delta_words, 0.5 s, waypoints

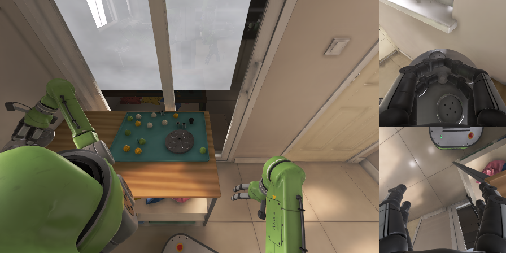R 253 614 173, 0 100 0, -91 0 42, 126, tips 18 -74 147, 18 74 147, -18 74 147, -18 -74 147. L -662 431 351, -67 56 -49, -58 1 81, 0, tips 18 7 142, 18 -4 141, -18 -16 145, -18 17 145. Base. Head 25 46. Camera 674, 0 72 70, 100 0 0

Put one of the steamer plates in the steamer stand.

R right 0 tipaway 0 L left 52 down 4 near 15 tipaway 0t500493496i500510494m500524489r500476489 B500500500 E499500
